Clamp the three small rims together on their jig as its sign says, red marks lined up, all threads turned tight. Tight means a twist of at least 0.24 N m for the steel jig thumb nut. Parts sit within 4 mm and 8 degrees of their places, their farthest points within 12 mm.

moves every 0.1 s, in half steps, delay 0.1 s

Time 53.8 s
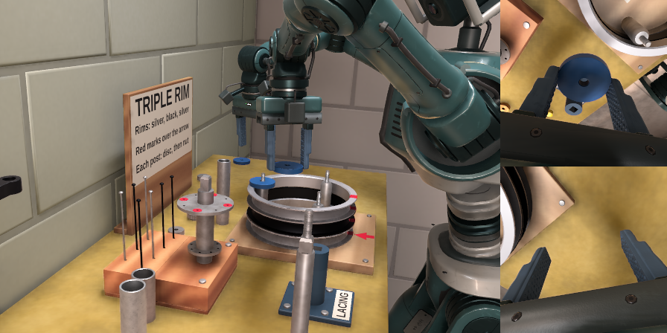C516 R508578553507599509422500562079e562508595 L525567471501600491597501523054e524489405

R490528610509478495500 L525534513
R490530610509480495500
R490528612508480497500 L500500500
R490528612508478497500e516516518
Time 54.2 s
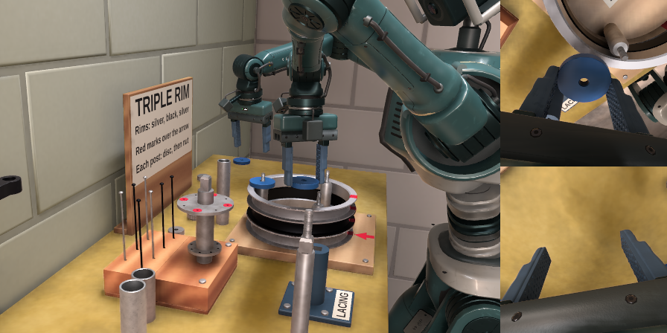C516 R506584576509598515413500550079e567513601 L529573473502600492597500525054e522489408

R490528612508478497500
R490528610506480497500
R490528610508480497500
R490530610508478497500
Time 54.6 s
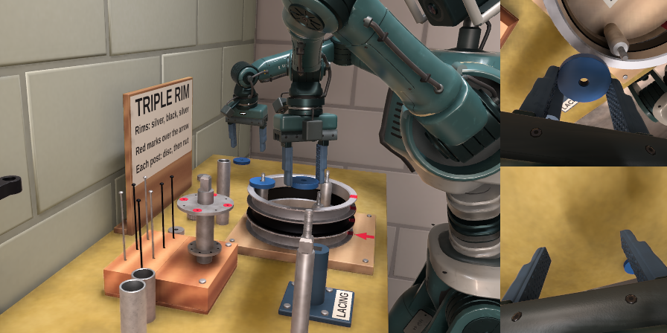C516 R503590600509597521407500536079e570517604 L529573473502600492597500525054e522489408

R490530610508478499500
R490528610508480499500
R490528610508480499500
R491528608508478499500
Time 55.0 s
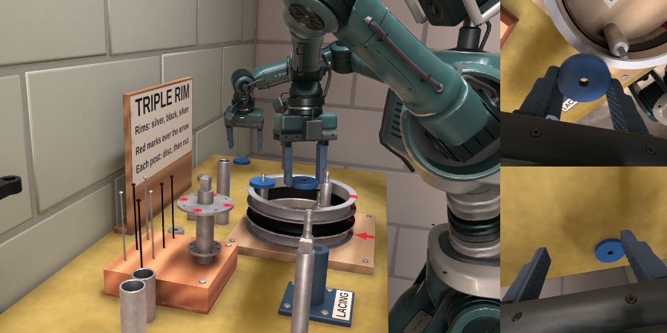C516 R501597623506596528402500521079e570523605 L529573473502600492597500525054e522489408

R492524598508480499500
R492520580508484499500
R495512544
R496504514
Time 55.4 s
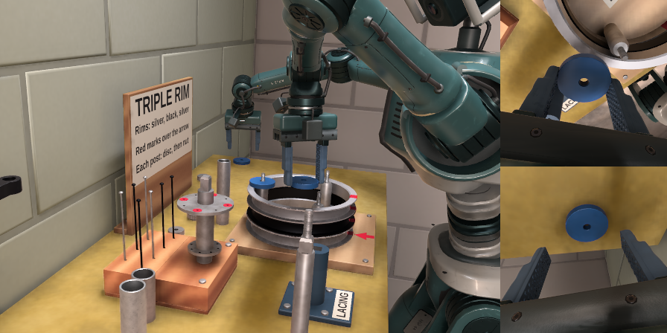C516 R500601642504594534400501508079e568529604 L529573473502600492597500525054e522489408

hold
hold
R498520500 L514506514
R498542500 L531512528
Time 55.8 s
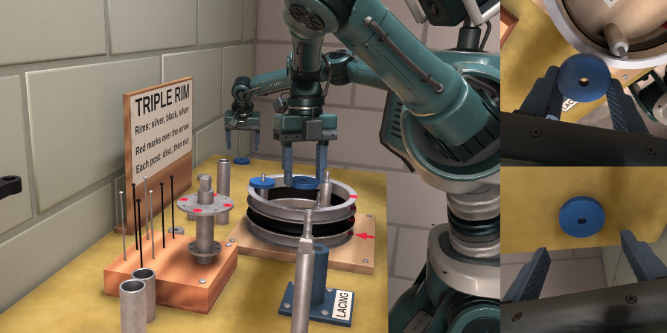C516 R500603643503594534400500508079e567530604 L530573474502600492597500525054e522489409

R496552500 L538514535
R496544500 L536514533
R498526498 L527516524
R500508500500500502500 L516516514
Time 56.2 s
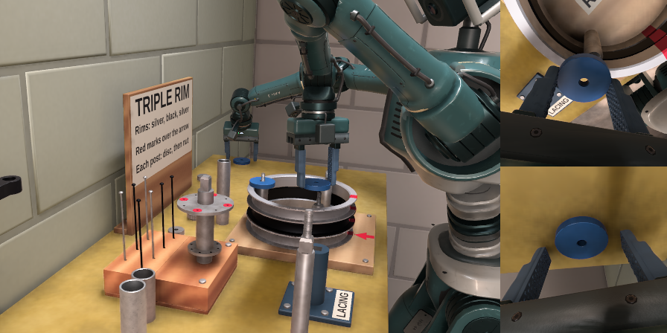C516 R499612643503594534400501508079e565535603 L538576481502600491597500525054e520488420

R500500500 L507510505
L502504500
hold
L500500500
hold
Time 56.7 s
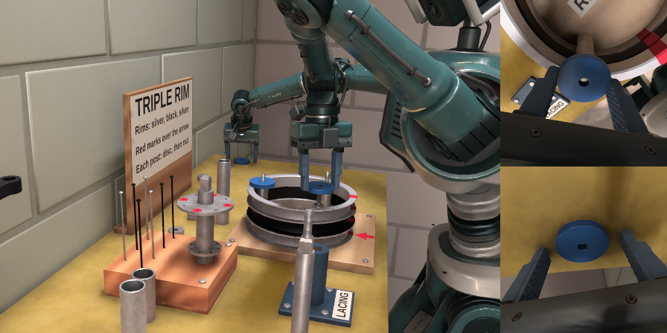C516 R499612643502594534400500508079e565535603 L539578481502600492597500525054e520488421

L500504502
L498508502
L498510500
L500510500500500502500
L500512500
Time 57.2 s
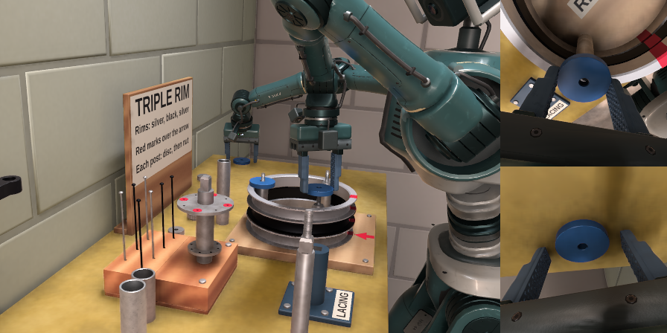C516 R499612643502594534400500508079e566535603 L539579481503600492597500525054e519489422

L498514500
L498512500
L498510500
L498510500
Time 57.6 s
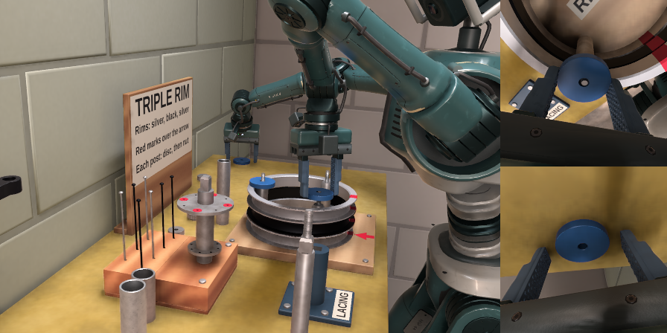C516 R499612643502594534400500508079e566535603 L539582481502600492597500525054e519489423

L498512500
L498512500
L498510500
L498510500
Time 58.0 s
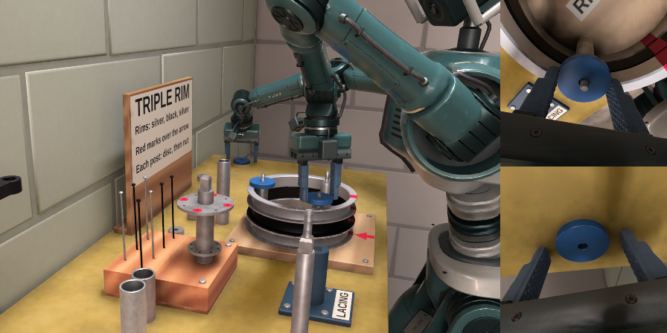C516 R499612643502594534400500508079e566535603 L539584481502600492597500525054e518491424

L498510500
hold
L498502500
L498502500
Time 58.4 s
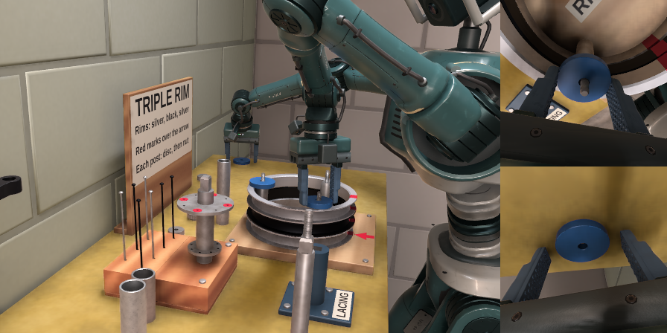C516 R499612643502594534400500508079e566535603 L539585481502600492597500525054e517491425

hold
R500500500500500500460 L498502500500500500517
R500500500500500500460 L498500500
R500500500500500500460
R500500500500500500460
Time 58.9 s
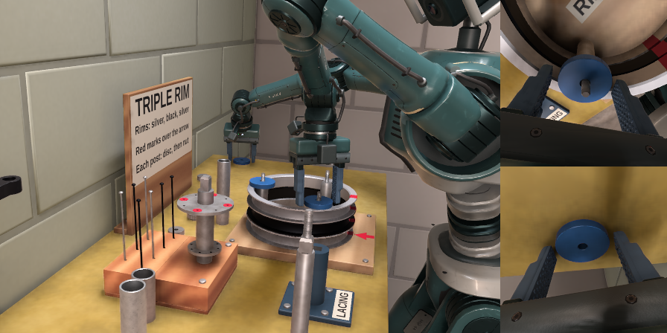C516 R499612643502594534400500508061e566535603 L538586481502600492597500525071e517491425

R500500500500500500460 L500492500
R500500500500500500490 L500468500e513482490
R500500500500500500490 L496444503500504500500e519476478
R500500500500500500490 L467438520502522500500e510490481
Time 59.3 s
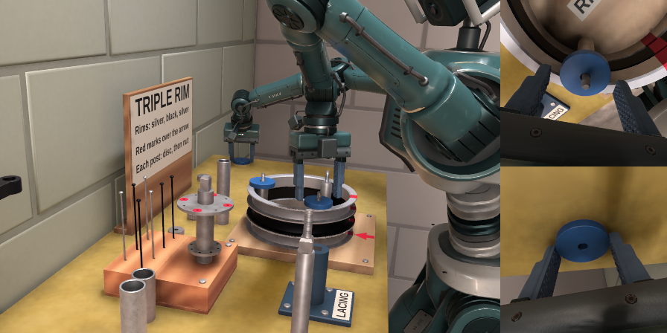C516 R499612643502594534400500508055e566535603 L538579482502600492597500524071e519488422

L437446536502542498500e497508494
Re496494498 L415458548502554498500e485520506
R500496500 L409468553504558499500e480526518
R503468492 L409474553504560499500e479528524
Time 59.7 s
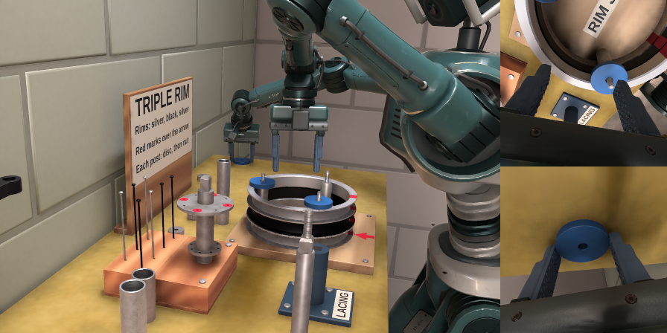C516 R499612643502594534400500508055e565534603 L525570490500600493600500494071e518490422

R508442481 L409478553506562499500e478530530
R520432452e543456528 L409478553506562499500e480530534
R530438423e553460529 L407480553506562499500e483530540
R536448408 L406482555504562499500e484532548
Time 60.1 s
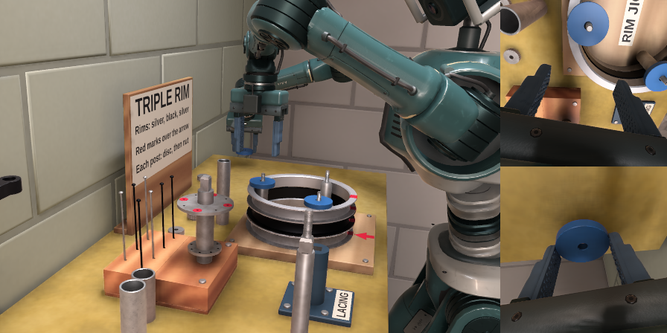C516 R503599633502594534400499508055e574525608 L503564503498600497585500447071e513498430

R538458402 L406484555504564499500e487534557
R541466398 L406496555504564497500e490538565
R541472396 L406512555504562497500
R539472396 L415536550504556499500
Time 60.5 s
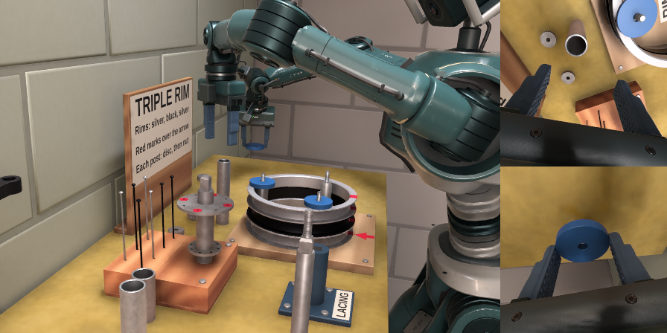C516 R511591612502594534400499508055e581519610 L483563514500600499553499415071e510507444

R541474396 L428560543504548499500
R541472394 L448584532504536500500
R541474394 L467600520502522502500
R539472394e482474484 L485610508500510502500
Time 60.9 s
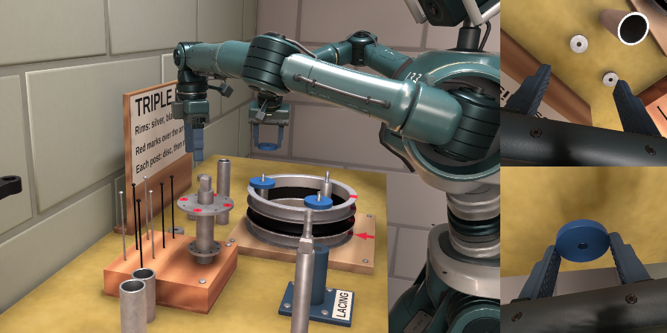C516 R520585590502594534400499508055e581515610 L471579521501600500528500404071e510520456

R541474394e474472479 L496608503500504502500
R541474394e469470474 L500596500
R541474394e463474471 L500578500
R539474394e458472465 L500546500
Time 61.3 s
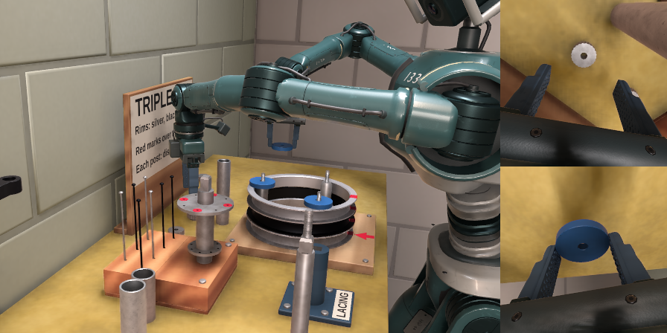C516 R529579568502594534400499508055e576509605 L471599522500600500526500404071e509531458

R539474394e454462452 L500516500
R541474394e453456444 L500502500
R541474394500502500500e451460437
R541480394e448468431
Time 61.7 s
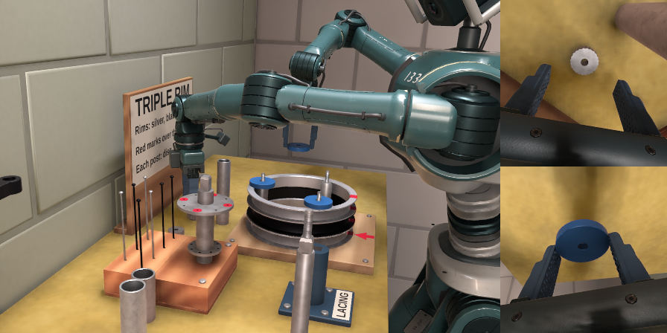C516 R538574547502594535400499509055e566500594 L471601522500600500527500404071e509532458

R539488394e447474425
R534502407
R527516429
R515516460
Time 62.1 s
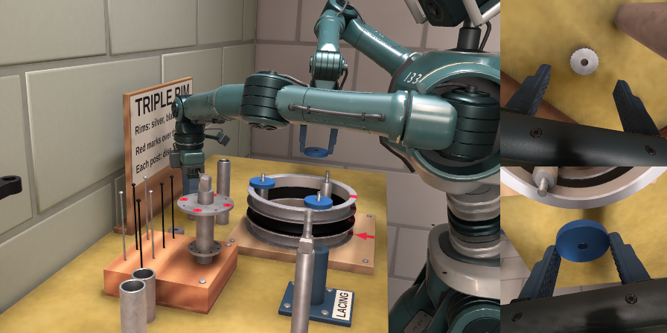C516 R545574528503594535400499509055e556497579 L471601522500600500527500404071e509532458

R506508485
hold
hold
R509502479 L510518503
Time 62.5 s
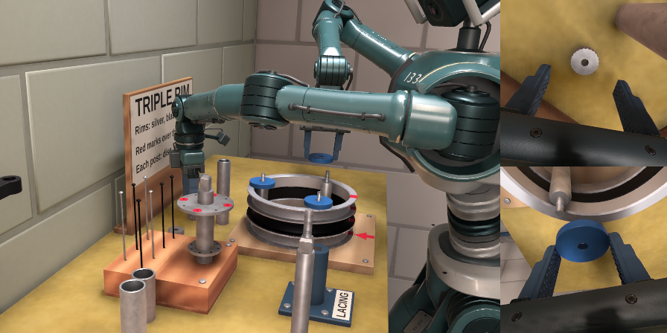C516 R546575526503594534400500509055e554497577 L471601522500600500527500404071e509532458

R517508460 L517538506
R517514460 L513548506
R511516473498500500500 L504542502
R505512489 L500526500
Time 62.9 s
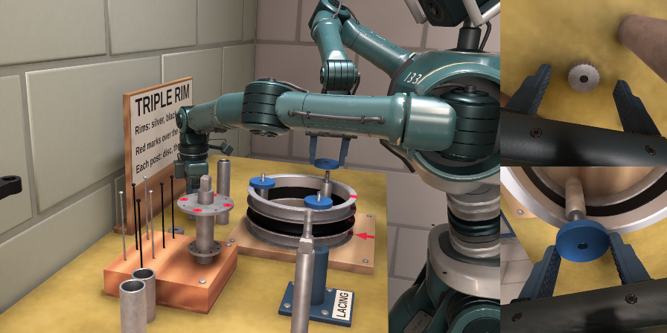C516 R549577519503594535400500509055e551497571 L473609523500600500527500404071e510535459

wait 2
L500500500
R500500500
R502504500
R502508500
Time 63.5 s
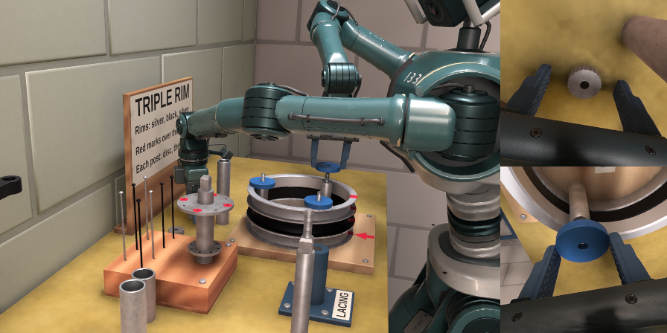C516 R549578518503594534400500509055e550498570 L473611523500600500527500404071e510537459

R500510500
R500510500
R500510500
R500510500
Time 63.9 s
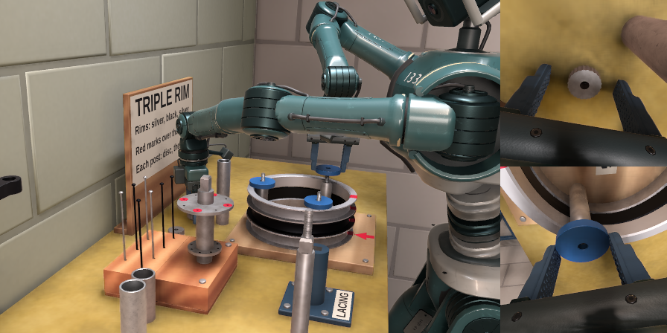C516 R549580518503594534400500509055e549499570 L473611523500600500527500404071e510537459

R500510500
R500512500
R500512500
R500510500
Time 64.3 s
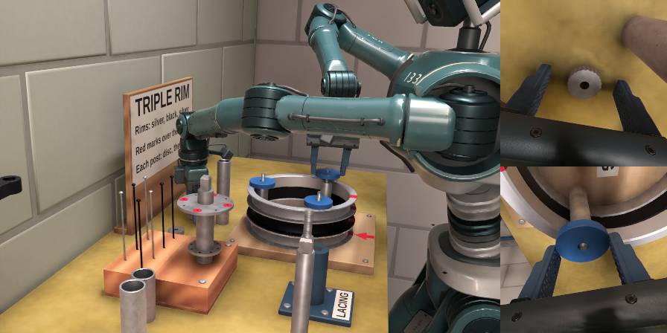C516 R549583519503594534400500509055e548501569 L473611523500600500526500404071e510537459

R500510500
R500510500
R500510500
R500510500
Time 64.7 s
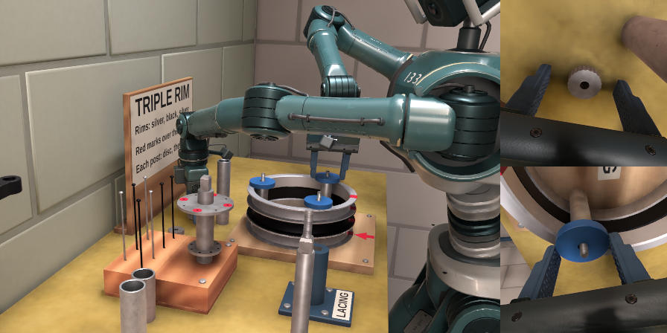C516 R549585518503594534400500509055e547502569 L473611523500600500526500404071e510537459

hold
hold
R500500500500500500516 L500500500500500500460
L500500500500500500460
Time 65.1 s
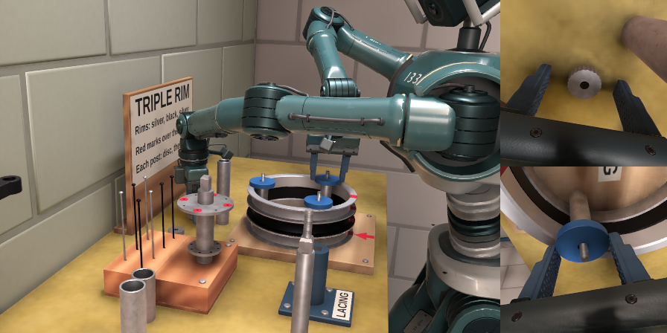C516 R549585518503594534400500509055e547502569 L473611523500600500527500404069e510537459

L500500500500500500460
R500494500 L500500500500500500460
R500468500496504500500 L500500500500500500460
R500442504492508501500e531468530 L500500500500500500463
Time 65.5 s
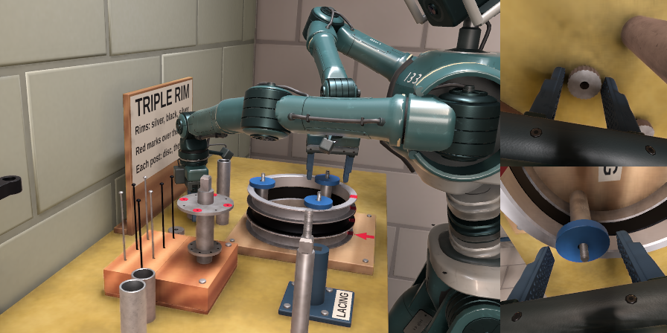C516 R550584518503594534400500509071e548501570 L473611523500600500526500404035e510537459

R500432520483514504500
R497442540473520505500
R494480562467526506500
R488518577465528508500 L500494500
